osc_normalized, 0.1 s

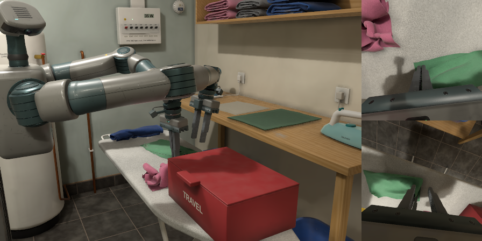R 677 -166 962, -18 4 -98, 17 -98 -7, 43. L 576 -155 897, 6 1 -100, -18 98 0, 3. Base. Camera 38 -1261 1369, 44 86 -25, 89 -46 -2

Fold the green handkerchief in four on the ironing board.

[0.000, 0.000, 0.000, 0.000, 0.000, 0.000, 0.33, -0.004, 0.004, -0.005, 0.000, 0.000, 0.000, 1.00, 0.000, 0.000, 0.000]
